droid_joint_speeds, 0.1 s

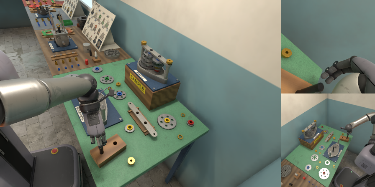R joints 150 45 29 130 94 91 -32, 381 -245 129, 0 -1 -100, 7 -100 1, 26, tips 13 20 105, 20 59 106, 6 59 106, -8 34 55. Torso joints 660. Base. Camera 369 -567 636, 30 68 -67, 94 -32 10

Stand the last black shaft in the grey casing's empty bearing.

[-0.08, -0.03, -0.02, 0.01, -0.05, -0.06, 0.07, 0.67, 0.000, 0.000, 0.000, 0.000, 0.000, 0.000, 0.000, 0.000, 0.000, 0.000, 0.000, 0.000, 0.000, 0.000, 0.000, 0.00]
